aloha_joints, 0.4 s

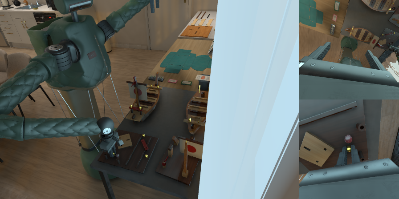R joints 82 85 -109 128 -108 69 -135, 502 -472 24, 0 0 -100, 2 -100 0, 14. L joints 129 52 -88 119 -52 106 -99, 523 195 623, 0 0 -100, 14 -99 0, 110. Torso joints 696. Camera 1043 -1044 907, -36 73 -58, 92 39 -8
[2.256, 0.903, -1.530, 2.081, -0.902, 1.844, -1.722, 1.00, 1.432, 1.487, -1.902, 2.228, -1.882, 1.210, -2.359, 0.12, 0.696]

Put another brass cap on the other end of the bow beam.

[2.255, 0.903, -1.530, 2.080, -0.903, 1.844, -1.724, 1.00, 1.487, 1.432, -1.865, 2.227, -1.819, 1.281, -2.325, 0.00, 0.696]
